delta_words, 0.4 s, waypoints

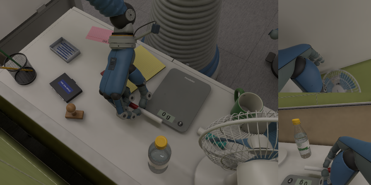R -17 779 384, 44 83 -35, -63 0 -78, 0, tips 30 56 176, 34 89 178, 11 70 104, -18 67 93. L 418 538 420, -66 -4 -75, -73 -23 65, 154, tips 26 17 196, 37 -167 199, 7 -168 200, -22 -169 194. Camera 826, -2 86 50, 100 3 0

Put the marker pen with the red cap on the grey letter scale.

R right 93 up 13 away 67 ccw 1t501508497i501493497m500502497r500501498 L right 0
